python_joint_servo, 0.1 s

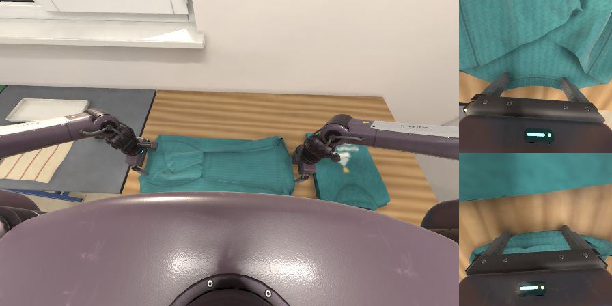R joints 90 62 -126 113 -56 -14 48, 366 -283 21, 1 0 -100, -100 2 -1, 110. L joints 87 74 -123 104 -55 -9 26, 376 384 14, 1 0 -100, -100 2 -1, 109. Torso joints 755. Base. Camera 116 2 665, 44 2 -90, 4 -100 0
right.servo_j([1.563, 1.075, -2.195, 1.972, -0.974, -0.244, 0.846])
right.gripper.move(0.110)
left.servo_j([1.522, 1.285, -2.140, 1.810, -0.961, -0.152, 0.456])
left.gripper.move(0.109)
torso.move(0.755)
base.move(0.000, 0.000, 0.000)

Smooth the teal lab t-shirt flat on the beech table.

right.servo_j([1.593, 1.100, -2.182, 1.982, -1.012, -0.222, 0.836])
right.gripper.move(0.100)
left.servo_j([1.517, 1.279, -2.143, 1.803, -0.959, -0.151, 0.459])
